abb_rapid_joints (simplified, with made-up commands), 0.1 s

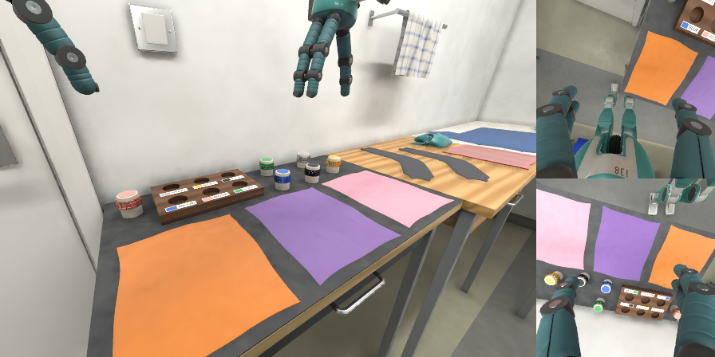R joints -16 118 27 105 -63 84 111, 352 -435 1074, -1 2 -100, -1 100 2, 126, tips 0 -75 146, 12 74 147, -12 74 147. L joints 108 28 -69 81 -78 97 -13, 437 -44 1083, 0 0 -100, 0 -100 0, 126, tips 0 75 145, 12 -74 147, -12 -74 147. Torso joints 482. Base. Head -49 23. Camera 169 -70 1074, 61 -69 -39, -75 -66 0
T_ROB_R: MoveAbsJ [-15.8,118.1,27.3,105.2,-62.7,84.0,111.0], v10, fine, tool0;
T_ROB_R: g_MoveTo 126.1;
T_ROB_R: Set_thumb [0.0,-74.9,145.6];
T_ROB_R: Set_index [11.5,73.6,146.7];
T_ROB_R: Set_middle [-11.5,73.6,146.7];
T_ROB_L: MoveAbsJ [108.5,28.4,-69.3,81.2,-78.2,97.5,-13.0], v10, fine, tool0;
T_ROB_L: g_MoveTo 126.1;
T_ROB_L: Set_thumb [0.0,75.1,145.4];
T_ROB_L: Set_index [11.5,-74.0,146.6];
T_ROB_L: Set_middle [-11.5,-74.0,146.6];
Set_torso [482.4];
Set_base [0.0,0.0,0.0];
Set_head [-48.8,23.2];

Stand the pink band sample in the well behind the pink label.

T_ROB_R: MoveAbsJ [-15.7,117.8,27.3,105.0,-62.9,84.3,110.8], v20, fine, tool0;
T_ROB_L: MoveAbsJ [108.7,28.1,-69.3,80.9,-78.2,97.6,-12.9], v20, fine, tool0;
Set_base [0.5,-1.6,-0.2];
